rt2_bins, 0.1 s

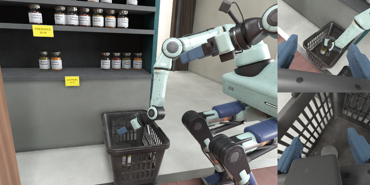R 428 -331 229, 50 -60 -63, -76 -64 0, 88. L 301 39 660, 49 -76 -44, -83 -56 5, 94. Camera 611 575 724, -25 -92 -30, -97 25 4

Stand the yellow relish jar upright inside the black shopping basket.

0 128 128 146 128 128 128 15 128 128 128 128 128 128 0
